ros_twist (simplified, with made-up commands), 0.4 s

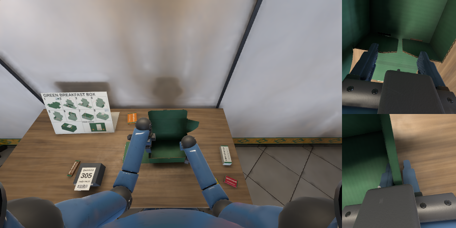R 490 -111 26, 31 -9 -95, 3 -99 10, 18. L 480 131 92, 1 -1 -100, -100 -3 -1, 73. Base. Camera 100 -2 881, 62 0 -79, 0 -100 0

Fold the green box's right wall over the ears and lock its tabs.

right_twist: {linear: {x: 0.000, y: 0.000, z: -0.017}, angular: {x: 0.00, y: 0.00, z: 0.00}}
right_gripper: {position: 0.017}
left_twist: {linear: {x: 0.000, y: 0.000, z: 0.000}, angular: {x: 0.00, y: 0.00, z: 0.00}}
left_gripper: {position: 0.074}
cmd_vel: {linear: {x: 0.000, y: 0.000}, angular: {z: 0.000}}
